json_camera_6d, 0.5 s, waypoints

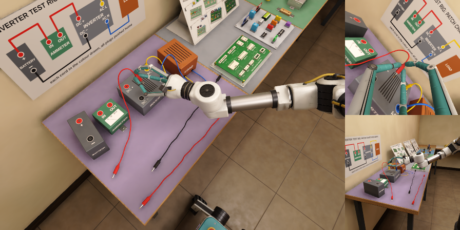R -130 -145 824, -84 -30 45, 41 -90 17, 12, tips 0 -10 199, 12 8 200, -10 8 199. Base. Camera 819, 3 -47 -88
{"arm": {"position": [-0.130, -0.145, 0.824], "rotation": [-0.350, -0.322, -0.880, 0.409, -0.897, 0.166], "gripper": 0.012, "thumb": [0.000, -0.010, 0.199], "index": [0.012, 0.008, 0.200], "middle": [-0.010, 0.008, 0.199]}, "base": [0.000, 0.000, 0.000]}

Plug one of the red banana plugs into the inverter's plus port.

{"arm": {"position": [-0.182, -0.143, 0.856], "rotation": [-0.252, -0.357, -0.899, 0.465, -0.860, 0.211], "gripper": 0.000, "thumb": [0.000, 0.001, 0.195], "index": [-0.002, -0.002, 0.193], "middle": [0.001, -0.001, 0.194]}, "base": [0.000, 0.000, -0.001]}
